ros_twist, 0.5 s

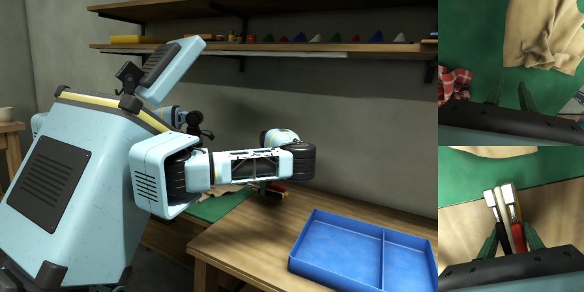R 557 -304 52, 0 -1 -100, 100 4 0, 51. L 544 69 83, -6 0 -100, -98 -21 6, 32. Base. Camera -428 -712 513, 81 53 -27, 56 -83 5

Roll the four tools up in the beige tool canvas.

right_twist: {linear: {x: -0.001, y: -0.044, z: -0.062}, angular: {x: 0.00, y: 0.00, z: 0.04}}
right_gripper: {position: 0.041}
left_twist: {linear: {x: 0.023, y: 0.002, z: -0.023}, angular: {x: 0.00, y: 0.00, z: 0.00}}
left_gripper: {position: 0.032}
cmd_vel: {linear: {x: 0.000, y: 0.000}, angular: {z: 0.000}}
